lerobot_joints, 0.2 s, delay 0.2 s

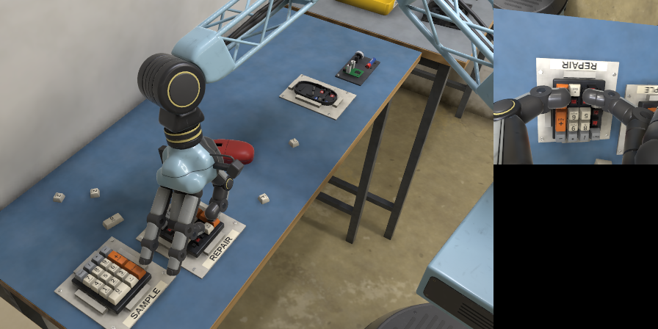R joints 17 66 79 106 -52 73 -21, 523 361 38, -28 7 -96, -15 98 11, 15, tips 0 -19 154, 30 124 158, 0 19 160, -30 125 156. Torso joints 433. Base. Camera 83 747 780, 47 -53 -71, -74 -67 1
{"j1.pos": 17.3, "j2.pos": 66.3, "j3.pos": 79.2, "j4.pos": 106.2, "j5.pos": -51.9, "j6.pos": 72.6, "j7.pos": -20.8, "grip.pos": 10, "thumb_x.pos": 0.0, "thumb_y.pos": -18.8, "thumb_z.pos": 154.5, "index_x.pos": 30.3, "index_y.pos": 123.8, "index_z.pos": 157.7, "middle_x.pos": 0.0, "middle_y.pos": 19.2, "middle_z.pos": 160.1, "ring_x.pos": -30.3, "ring_y.pos": 125.2, "ring_z.pos": 156.4, "t1.pos": 433.1, "forward.pos": 0.0, "left.pos": 0.0, "turn_left.pos": 0.0}

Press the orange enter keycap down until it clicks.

{"j1.pos": 17.4, "j2.pos": 66.7, "j3.pos": 78.7, "j4.pos": 106.4, "j5.pos": -52.3, "j6.pos": 72.1, "j7.pos": -20.9, "grip.pos": 13, "thumb_x.pos": 0.0, "thumb_y.pos": -23.4, "thumb_z.pos": 160.0, "index_x.pos": 30.3, "index_y.pos": 124.3, "index_z.pos": 157.3, "middle_x.pos": 0.0, "middle_y.pos": 19.5, "middle_z.pos": 159.7, "ring_x.pos": -30.3, "ring_y.pos": 124.5, "ring_z.pos": 156.9, "t1.pos": 432.4, "forward.pos": 0.0, "left.pos": 0.0, "turn_left.pos": 0.0}
